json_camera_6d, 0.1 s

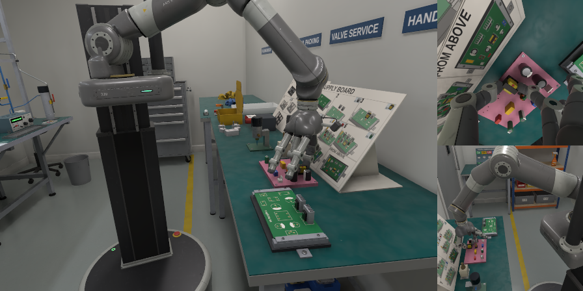R 264 61 792, 1 96 28, -76 18 -62, 26, tips 0 -26 175, 30 114 165, 0 24 177, -30 115 165. Base. Camera 1159, -4 -95 -31
{"arm": {"position": [0.264, 0.061, 0.792], "rotation": [0.651, 0.208, -0.731, -0.759, 0.185, -0.624], "gripper": 0.026, "thumb": [0.000, -0.026, 0.175], "index": [0.030, 0.114, 0.165], "middle": [0.000, 0.024, 0.177], "ring": [-0.030, 0.115, 0.165]}, "base": [0.000, 0.000, 0.000]}

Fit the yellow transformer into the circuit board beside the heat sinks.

{"arm": {"position": [0.264, 0.050, 0.789], "rotation": [0.651, 0.209, -0.729, -0.759, 0.184, -0.625], "gripper": 0.011, "thumb": [0.000, -0.013, 0.171], "index": [0.030, 0.106, 0.170], "middle": [0.000, 0.004, 0.170], "ring": [-0.030, 0.107, 0.170]}, "base": [0.000, 0.000, -0.001]}
